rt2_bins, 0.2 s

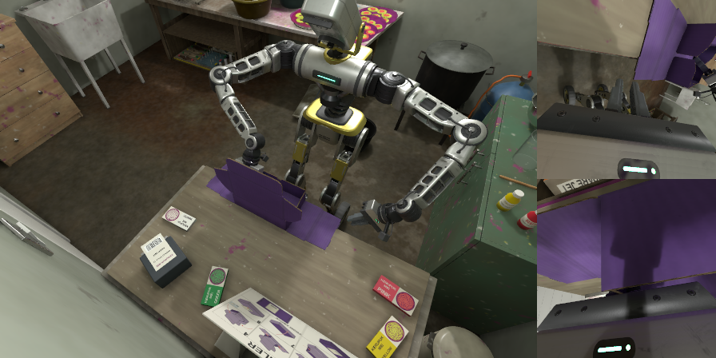R 538 -111 41, 54 3 -84, -5 100 0, 2. L 427 317 42, 18 -66 -73, 4 -74 67, 14. Base. Camera 983 377 969, -47 -37 -80, -57 82 -5

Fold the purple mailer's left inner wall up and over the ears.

0 128 128 128 128 128 128 253 134 115 105 128 128 127 223 128 128 128
